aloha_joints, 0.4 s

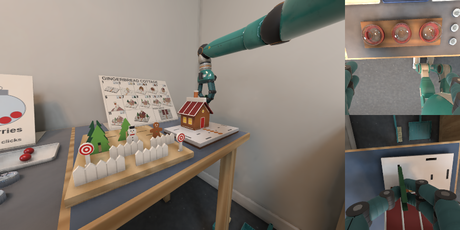R joints 115 84 -83 56 -78 98 -6, 563 -530 139, -8 0 -100, -99 -6 8, 0, tips 0 -8 144, 12 8 146, -12 8 146. L joints 127 104 -57 120 -55 113 -35, 355 323 296, 0 0 -100, 0 -100 0, 126, tips 0 75 145, 12 -74 147, -12 -74 147. Torso joints 351. Base. Head -34 10. Camera 168 -52 168, 81 -55 -18, -56 -83 0
[2.220, 1.809, -0.992, 2.090, -0.956, 1.976, -0.612, 1.00, 0.000, 0.075, 0.145, 0.012, -0.074, 0.147, -0.012, -0.074, 0.147, 2.004, 1.470, -1.455, 0.969, -1.366, 1.703, -0.104, 0.00, 0.000, -0.008, 0.144, 0.012, 0.008, 0.146, -0.012, 0.008, 0.146, 0.351, 0.000, 0.000, 0.000, -0.598, 0.177]

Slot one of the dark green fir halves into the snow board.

[2.220, 1.809, -0.992, 2.090, -0.957, 1.976, -0.612, 1.00, 0.000, 0.075, 0.145, 0.012, -0.074, 0.147, -0.012, -0.074, 0.147, 1.911, 1.470, -1.456, 1.007, -1.348, 1.605, -0.088, 0.00, 0.000, 0.017, 0.129, 0.012, -0.014, 0.134, -0.012, -0.013, 0.135, 0.351, 0.000, 0.000, 0.000, -0.600, 0.179]
